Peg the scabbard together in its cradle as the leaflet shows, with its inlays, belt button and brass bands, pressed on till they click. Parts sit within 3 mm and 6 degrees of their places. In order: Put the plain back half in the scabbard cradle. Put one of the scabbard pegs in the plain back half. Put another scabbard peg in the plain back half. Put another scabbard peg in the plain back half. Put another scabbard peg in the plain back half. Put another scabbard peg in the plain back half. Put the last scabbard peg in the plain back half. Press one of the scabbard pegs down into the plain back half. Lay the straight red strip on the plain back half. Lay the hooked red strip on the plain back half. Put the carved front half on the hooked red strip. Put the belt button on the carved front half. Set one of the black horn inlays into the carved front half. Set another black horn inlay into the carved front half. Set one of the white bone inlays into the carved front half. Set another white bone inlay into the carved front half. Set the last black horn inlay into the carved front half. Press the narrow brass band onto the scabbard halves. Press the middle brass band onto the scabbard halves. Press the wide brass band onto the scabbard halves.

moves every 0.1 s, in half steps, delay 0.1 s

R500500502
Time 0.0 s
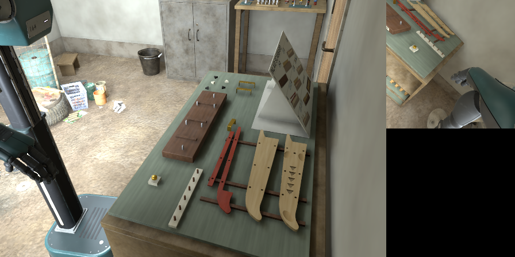C536 R398622378500600500598500482096t515488623i521606624m504606625r487607622l472604602e298592409

B503501498
B512504495
B524508489
B536512484
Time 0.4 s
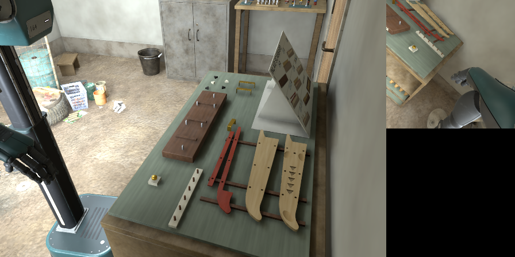C536 R399622377501600500598499481096t515488623i521606624m504606625r487607622l472604602e302592410

B546515479
B553517476
B556518474
B556518474
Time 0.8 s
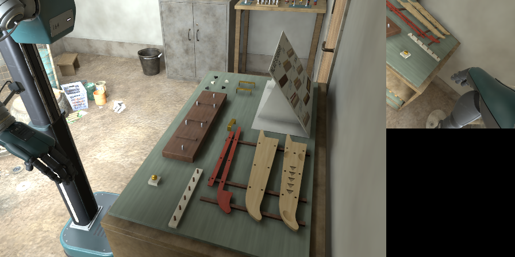C536 R414622377500600500597500475096t515488623i521606624m504606625r487607622l472604602e317592415

B553517475
R499498503 B548515477
B540513481
B530510486
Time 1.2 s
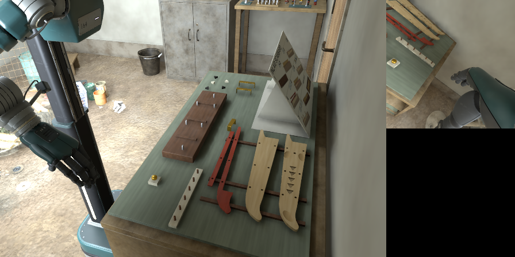C536 R426622375500600500595500468096t515488623i521606624m504606625r487607622l472604602e332592420

B518506492
hold
hold
hold
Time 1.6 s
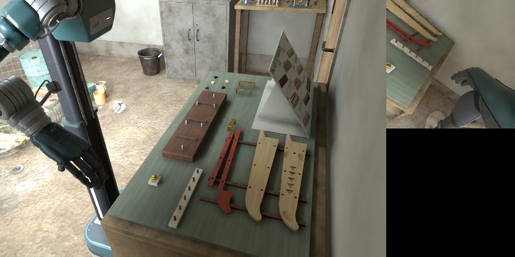C536 R429622374500600500594500467096t515488623i521606624m504606625r487607622l472604602e335592421

hold
hold
hold
hold
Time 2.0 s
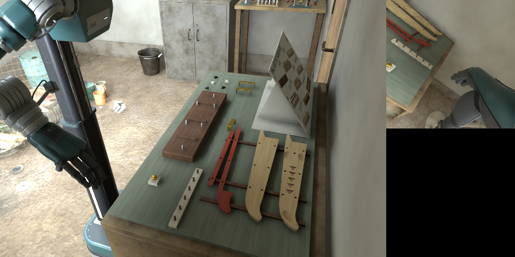C536 R429622374500600500594500467096t515488623i521606624m504606625r487607622l472604602e335592421

hold
hold
hold
Rr500497501
Ri501500500m501500500r500476499l501488505
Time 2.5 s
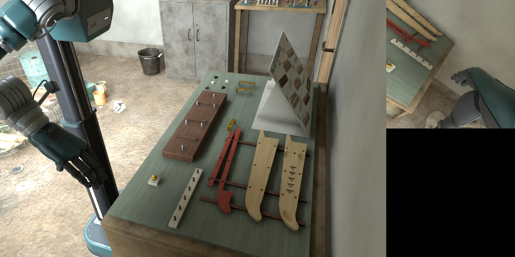C536 R429622374500600500594500467096t515488623i521606624m504606625r487606622l472604602e335592421

Ri502500500m502500500r501442481l505457504
Ri502500500r502440455l507437480
Rr502462451l505450456
Rr501489468l503478458
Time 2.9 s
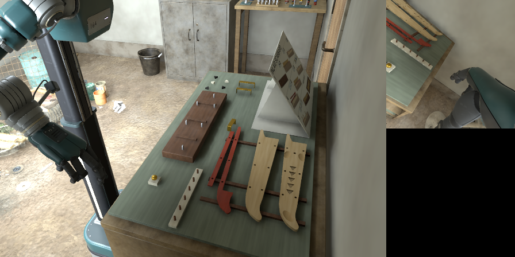C536 R429622374500600500594500467096t515488623i523606624m506606625r489540576l478537575e335592421

Rr501499489
Rr501500497l500502493
Rr501500498l500501496
R503500503r500501495
R507504506504502499500r500501496
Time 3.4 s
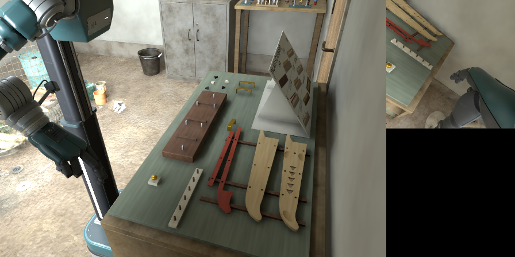C536 R429622374500600500594500467096t515488623i523606624m506606625r490539569l478539561e335592421

R514508510507504497500
R520512514511506496500e513516499
R526516518515508494500e519524499
R534520521519508493500e523528500
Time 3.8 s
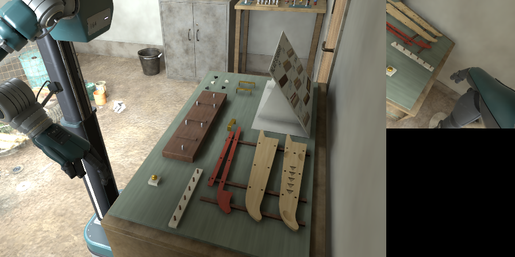C536 R432625377503600507593500463096t515488623i523606624m506606625r490540566l479539560e338594420

R542524525522510491500e526528496
R547524529526512490500e531530497
R556526534529512491500e537534497
R564524540531512490500e544536496
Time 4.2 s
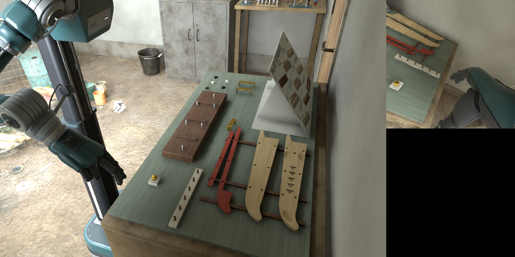C536 R441629382510597522590501457096t515488623i523606624m506606625r490540566l479539560e344601420

R573524545533512492500e549538494
R579520551538512492500e555538494
R588518556538510492500e563538491
R594514561540510493500e567536491
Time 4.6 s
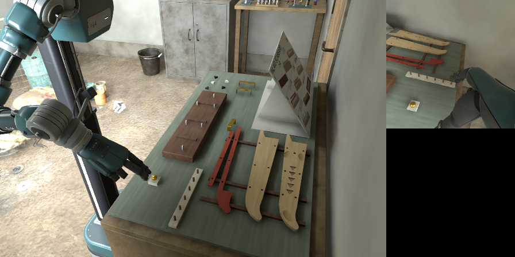C536 R459634394518586547586509450096t515488623i523606624m506606625r490540566l479539560e356608418

R598508567542510497500
R603500574540508500500
R605494580539506502500e586522489
R606490582538504505500e589516486
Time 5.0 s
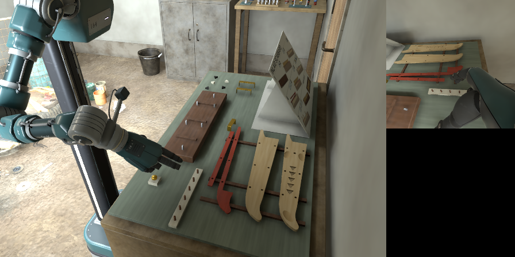C536 R477635407522571567584522450096t515488623i523606624m506606625r490540566l479539560e373614416

R605484584535502508500e592510484
R601478586531500509500e597504485
R597472587528500513500e597494485
R593470587525500516500e599486484
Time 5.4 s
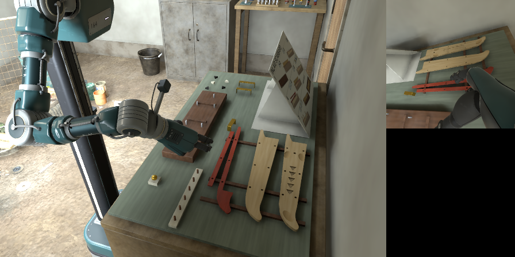C536 R499631425518554582581539457096t515488623i523606624m506606625r490540566l479539560e393615413

R588468586520500518500e601478483
R583466582516500520500e599470484
R575464579510502522500e597462485
R568464572507502523500e595454485
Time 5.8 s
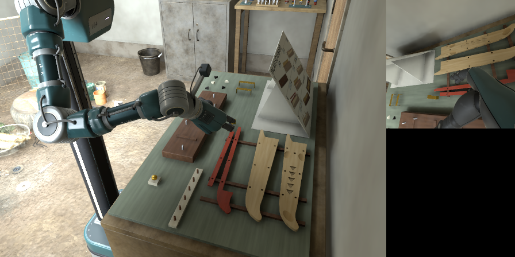C536 R517624442511543589575556464096t515488623i523606624m506606625r490540566l479539560e414609410

R563466564500504523500e591446487
R559468554496508523500e586440489
R553470544493510522500e580434491
R548470535491512521500e574432493
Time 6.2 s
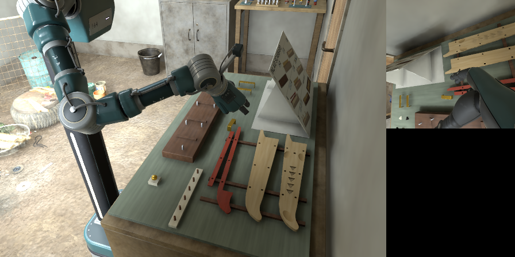C536 R531617456507545589561568460096t515488623i523606624m506606625r490540566l479539560e432598408

R546470525487514518500e568428493
R542472514485518516500e561426496
R537472503482520515500e555424498
R535470495482520513500e549422499
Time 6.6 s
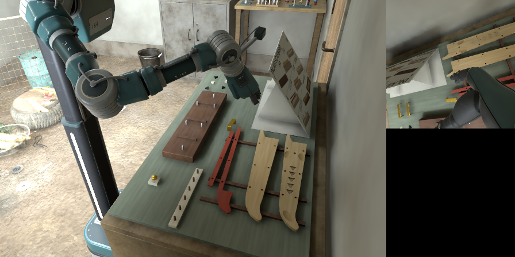C536 R539612458511553584548571449096t515488623i523606624m506606625r490540566l479539560e444583407

R534470487481522512500e543424501
R532468482481524507500e537428503
R528468477482524505500e529436504
R524468474482522505500e524442506
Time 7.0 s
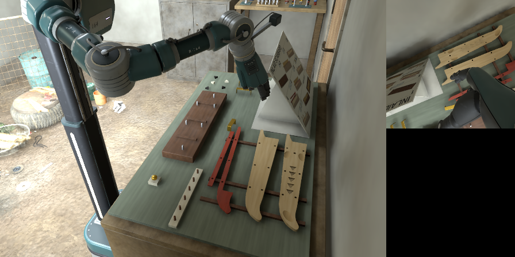C536 R547606454520564574534566433096t515488623i523606624m506606625r490540566l479539560e451568407

R521468471484522504500e522444507
R519468471485520501500e517448506
R517468472487518499500e512450504
R513472473489516498500e510460505
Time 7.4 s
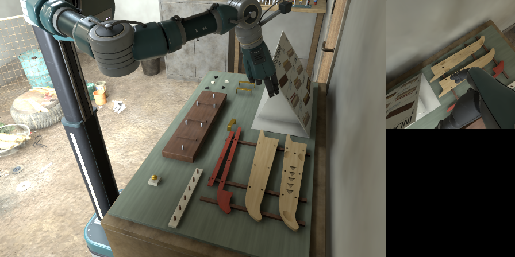C536 R552600448529572563522559422096t515488623i523606624m506606625r490540566l479539560e455557408

R509476477491514499500e508472505
R506480483492512501500e507476508
R505484490494508500500e507480506
R503490497496504500500
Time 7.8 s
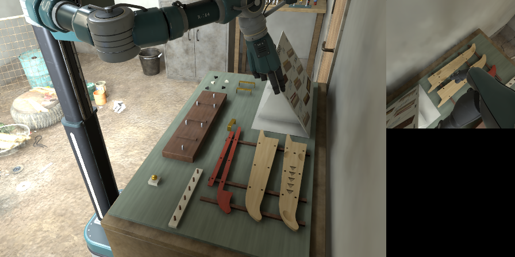C536 R555595442535576556514554417096t515488623i523606624m506606625r490540566l479539560e456551409

hold
hold
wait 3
R495498504
R496498506
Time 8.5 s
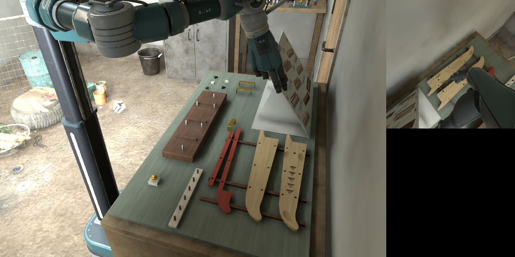C536 R555595442535576554514553416096t515488623i523606624m506606625r490540566l479539560e456550409

hold
hold
hold
R509502524t500503501i500494501m500497500
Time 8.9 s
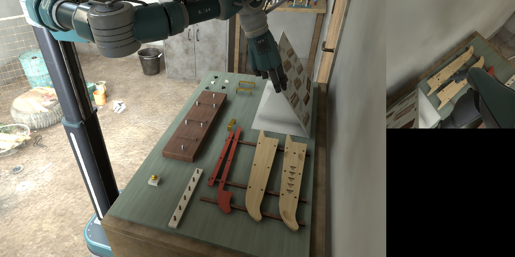C536 R555595442535576554514553416096t515488623i523606624m506606625r490540566l479539560e456550409

R523506545t500509501i500488501m500491500
R538510567t500512501i501493501m500488500
R546512577t500506500i501495500m500490500
R548512582t500504500i500497500e547502574
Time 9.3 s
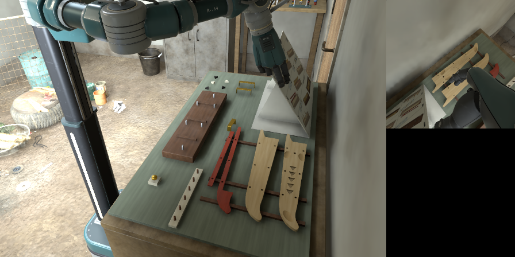C536 R563597456535576555514553417081t515498624i524595626m506594625r490540566l479539560e464552419

R548510580499502498500t500504501i500497500m500499500l500500499e545500579
R548508580t500512501i500495500m500495500r500500498l500501498e545502590
R546510583t500502500i500499500m500499500r499500500l501500500e542506600
R546512583t500506500i500497500m500496500r500500499l501500499e540504611
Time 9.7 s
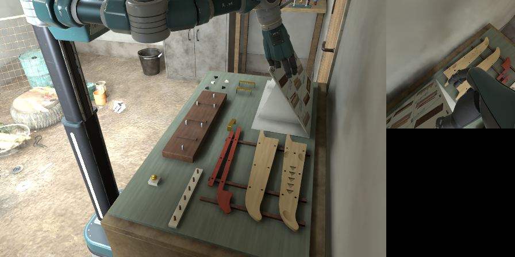C536 R573600472536576554513553416070t515505625i524591626m506591625r490540565l479539559e473552437

R547510578t500495499i500502500m501502500r500500501l500500501e534504622
R540506566e525500621
R527506549e514500610
R513500527m500501500
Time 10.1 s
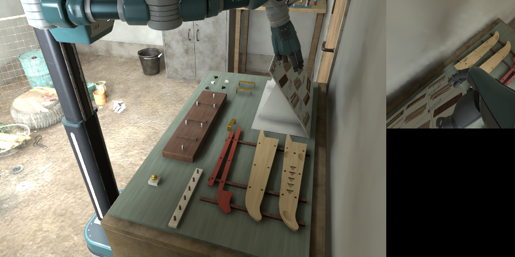C536 R581601483536576554514553416075t515502624i524592626m507592625r490540566l478539560e478552459

hold
hold
hold
hold
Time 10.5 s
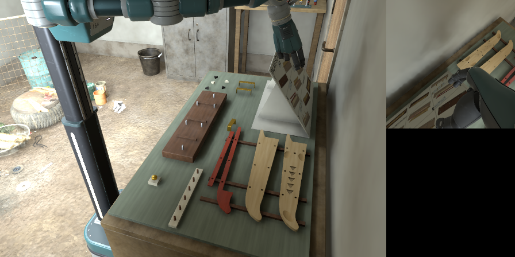C536 R582601484536576554513553416076t515501624i524592626m507592625r490540566l478539560e478552463

hold
hold
R490498502
hold
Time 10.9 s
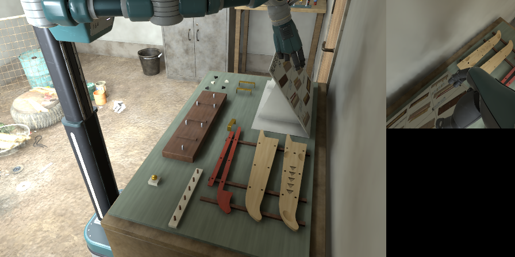C536 R582601484536576554513553416076t515501624i524592626m507592625r490540566l478539560e478552462

hold
R494500500
hold
R493498498497496499500
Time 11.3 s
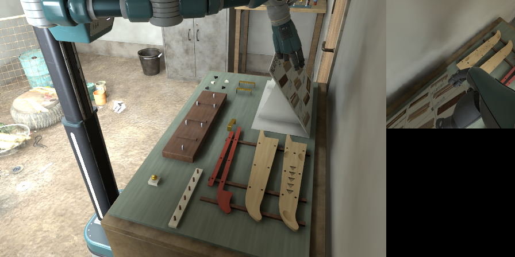C536 R581601484536576554514553416076t515501624i524592626m507592625r490540566l478539560e478552461

R490498491493488498500
R486496480489480500500
R484496474485474499500
R482496470480472499500
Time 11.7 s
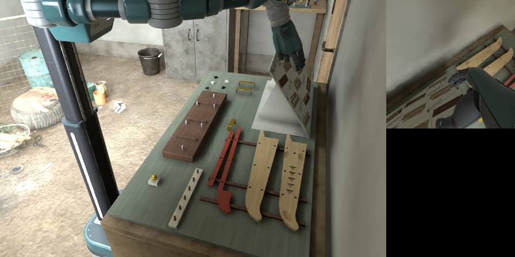C536 R579601481530580552524547415076t515501624i524592626m507592625r490540566l478539560e477551455

R480496469480470499500
R480496469480468499500
R480498469478468500500
R480498469478468500500
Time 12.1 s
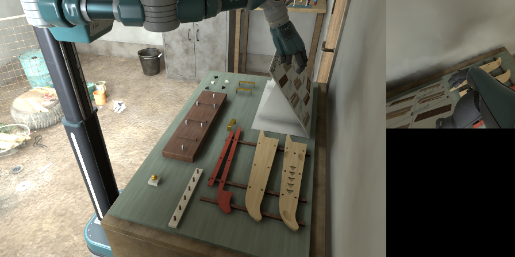C536 R576601473519587545543534416076t515501624i524592626m507592625r490540566l478539560e476551445

R479498467480470499500
R478500465481470501500
R476502466481468501500
R476502466478468500500
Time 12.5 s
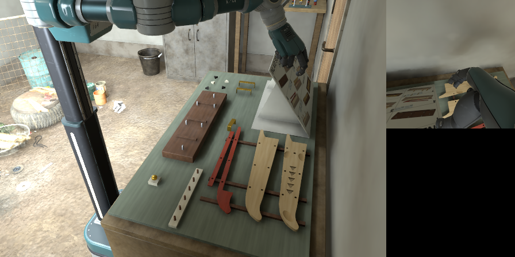C536 R572601466510593536561523424076t515501624i524592626m507592625r490540566l478539560e473550436

R475504462478470500500
R474506461480470499500
R474506459480468499500e479494457
R471508458480468499500e477494455
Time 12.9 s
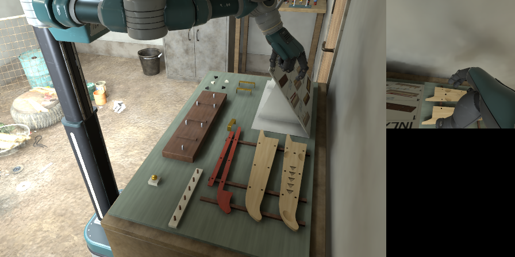C536 R567603456504597523577512437076t515501624i524592626m507592625r490540566l478539560e468549427

R468510455480468499500e471498453
R463518448481470501500e468504450
R460520440479470502500e463504448
R455526433481472501500e455506444
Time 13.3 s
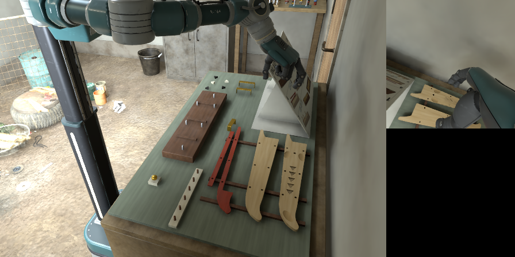C536 R559607443501600507590503457076t515501624i524592626m507592625r490540566l478539560e461549416

R449534427485474499500e449510440
R450536431489482500500
R460532445494490500500
R475520469
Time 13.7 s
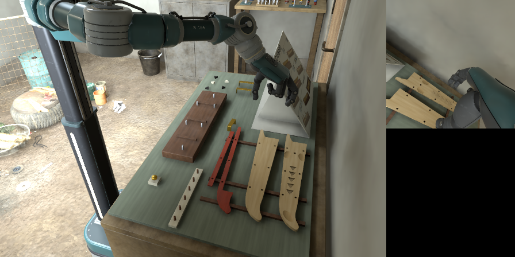C536 R550613429500600501594500467076t515501624i524592626m507592625r490540566l478539560e451551404

R488510490
hold
hold
hold
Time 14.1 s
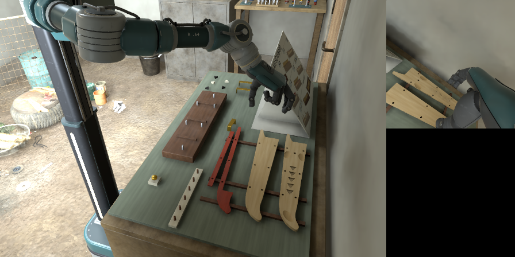C536 R549615428500600501594500467076t515501624i524592626m507592625r490540566l478539560e450551403

R499498503
hold
R500506504e503506503
R500520504e503520503
R499536503e500538500
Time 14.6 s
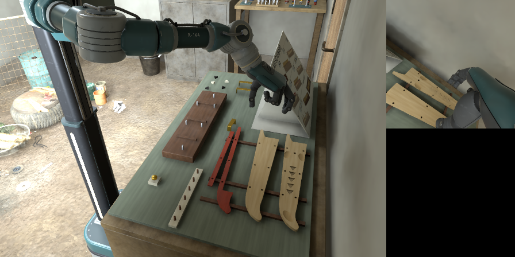C536 R549616428500600501594500467076t515501624i524592626m507592625r490540566l478539560e450553403

R496548501e500550500
R496556501e500556500
R497554503e503554501
R500550504e503552501
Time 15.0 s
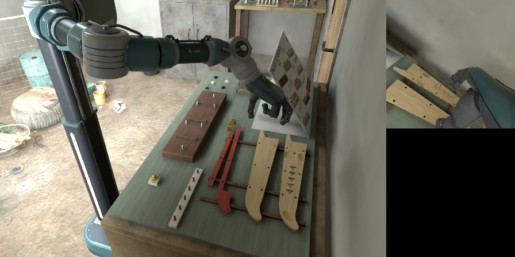C536 R549628428500600501594500467076t515501624i524592626m507592625r490540566l478539560e450563403

R500548504e503552501
R499546503e500550500
R497548503e500550500
R497546503e500550500
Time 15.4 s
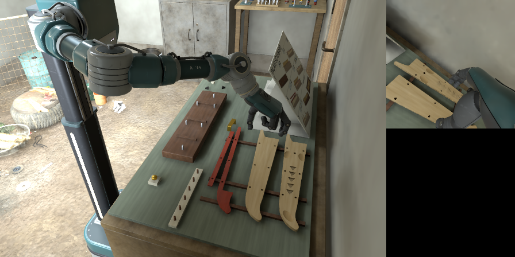C536 R549639428500600501594500467076t515501624i524592626m507592625r490540566l478539560e450573403

R497540503e500548500
R499524503e500536500
R499508503
hold
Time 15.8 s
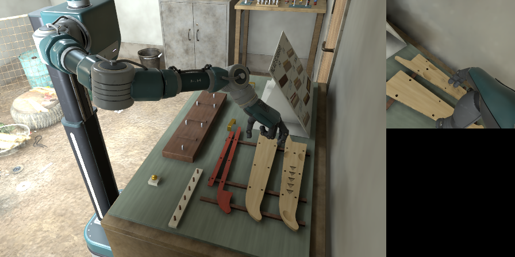C536 R549644428500600501594500467076t515501624i524592626m507592625r490540566l478539560e450580403

hold
hold
hold
R499524492
R498548484497502499500
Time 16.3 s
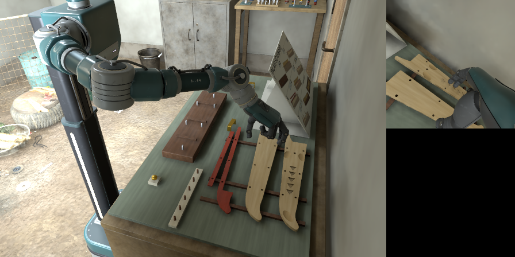C536 R549645427500600501594500467076t515501624i524592626m507592625r490540566l478539560e450581403

R497574480
R497582486498502501500
R495584493500502500500e507542512
R497574499e510536515
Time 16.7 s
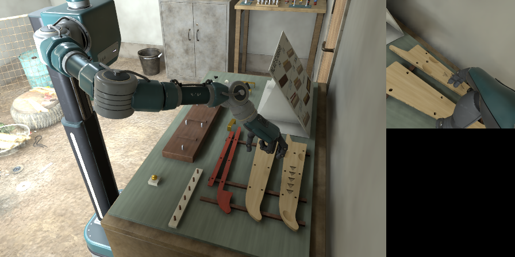C536 R549659424500600500594500466076t515501624i524592626m507592625r490540566l478539560e450589405

R499554503e509524514
R499534503e506522511
R499514503e502514506
Re503502503
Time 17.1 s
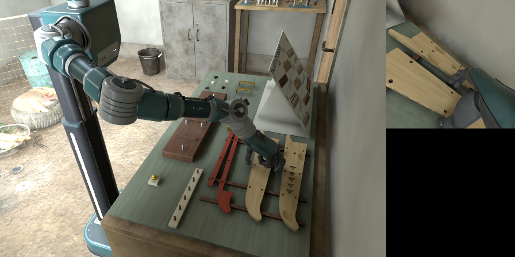C536 R549669423500600500594500466076t515501624i524592626m507592625r490540566l478539560e451593406

hold
Rt500504500i500498500m500497500
Rt500506500i500496500m500495500
Rt500506500i500496500m500495500
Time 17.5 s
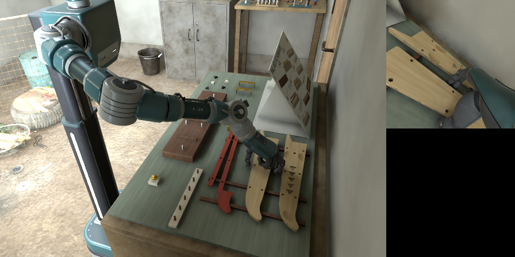C536 R549669423501600500594499466071t515504624i524591626m506590625r490540566l478539560e452593406

Rt500506500i500496500m500495500
Rt500505500i500496500m500495500
Rt500505500i500496500m500495500
Rt500499500i500496500m500495500
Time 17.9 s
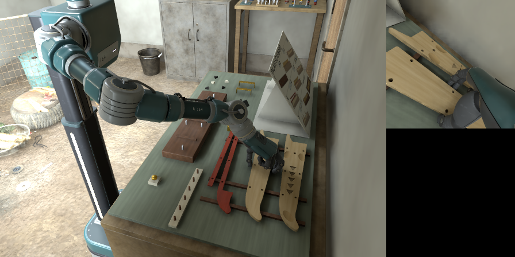C536 R549669423501600500594499466060t515510624i524586626m506584625r490540566l478539560e452593406

Rt500498500i500495500m500495500
Ri500495500m500499500
Ri500495500m500501500
Rt500502500i500500499m500499500
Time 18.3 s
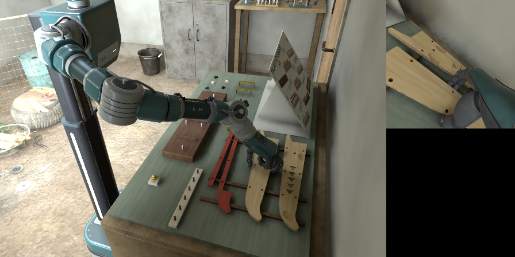C536 R549669423501600500594499466058t515508624i524581626m506582625r490540566l478539560e452593406

Rt500510500i500497500m500495499r500500499l501500499
Rt501518499i499493499m500491498r500500497l501500497
Rt501522498i499490499m500490498
Ri499490499r500500497l501500497
Rt501521497i499489499m499489498r500500497l500500498
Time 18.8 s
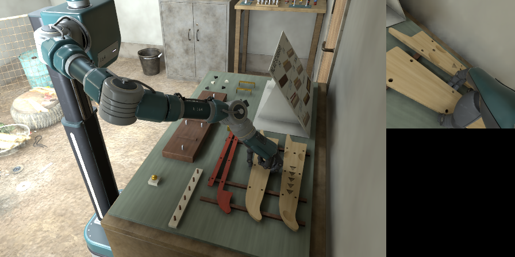C536 R549669423500600500594499466054t515511624i524580625m507579625r490540563l479539557e451593406

Rl500500498
Rr500500497l500500498
hold
Rr500501497l500501498
hold
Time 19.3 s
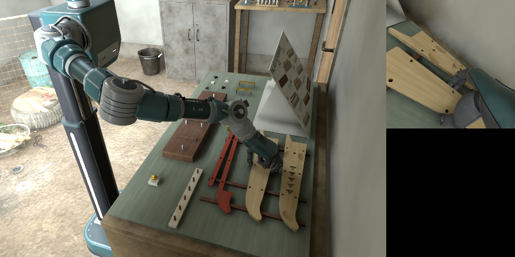C536 R549669423501600500594499466054t515511624i523580625m506579625r490541558l479540553e452593406

hold
R501498502r499501498l500501498
hold
hold
Rr500502499
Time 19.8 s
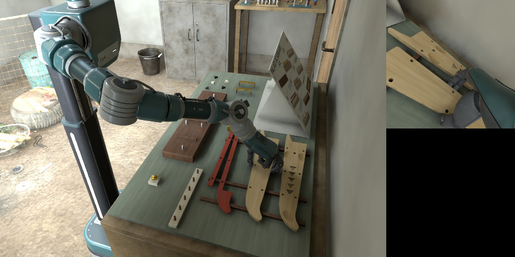C536 R549669423501600500594499466054t515511624i523580625m506579625r490542556l478541551e452593406

hold
R500492504
R498480505
R487464522
R468452546
R452450570
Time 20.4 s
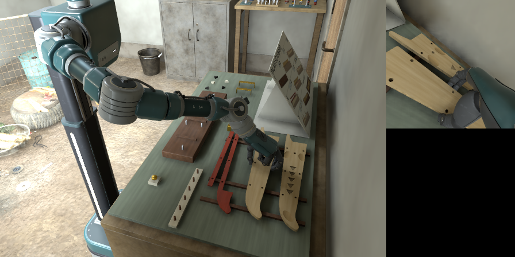C536 R547663428501600500594499465054t515511624i523580625m506579625r490543556l478541551e450590404

R441458587
R437470594
R434478598499498503500e503490501
R434480598e508488505
